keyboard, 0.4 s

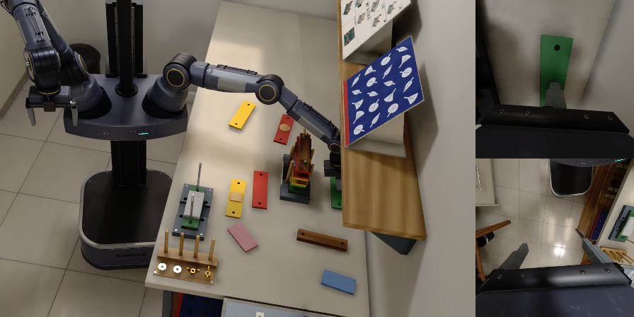R -415 1153 1183, 0 100 0, 99 0 15, 110. L 588 1498 1320, 25 96 -10, 96 -26 -8, 0. Base. Camera 1535, 9 72 68, 99 -13 0

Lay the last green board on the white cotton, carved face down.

L> a4 f9 w27 i1 j2
